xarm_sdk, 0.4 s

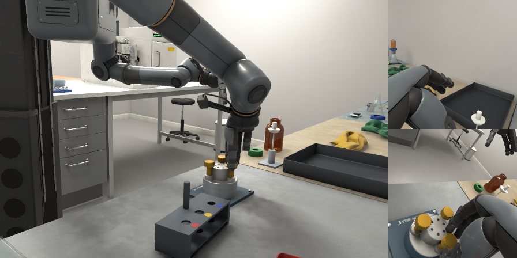R 468 -217 96, -1 -1 -100, 15 99 -1, 26, tips 17 26 123, 25 67 124, 6 69 125, -13 41 62. L 541 151 216, 43 -64 -64, -90 -29 -33, 96, tips 17 13 122, 29 -106 123, 6 -107 125, -18 -107 121. Base. Camera 342 -971 337, 4 98 -21, 100 -3 4
right.set_servo_cartesian([467.9, -216.7, 96.4, -179.6, -0.7, 171.4])
right.set_gripper_position(231)
right.move_thumb(16.8, 25.6, 123.5)
right.move_index(25.4, 67.3, 124.3)
right.move_middle(5.6, 69.1, 125.1)
right.move_ring(-13.3, 41.3, 62.3)
left.set_servo_cartesian([540.9, 151.4, 216.3, -152.9, -44.4, -92.1])
left.set_gripper_position(850)
left.move_thumb(16.8, 12.6, 122.0)
left.move_index(29.1, -106.0, 123.5)
left.move_middle(5.6, -106.9, 124.6)
left.move_ring(-18.0, -107.0, 121.0)
base.move(0.0, 0.0, 0.0)

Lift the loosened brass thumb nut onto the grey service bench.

right.set_servo_cartesian([467.9, -213.7, 96.3, -180.0, -0.2, 141.6])
right.set_gripper_position(236)
right.move_thumb(16.9, 25.3, 123.5)
right.move_index(25.3, 67.4, 124.3)
right.move_middle(5.6, 69.1, 125.0)
right.move_ring(-13.3, 40.3, 65.3)
left.set_servo_cartesian([541.3, 151.8, 215.6, -153.0, -44.4, -92.1])
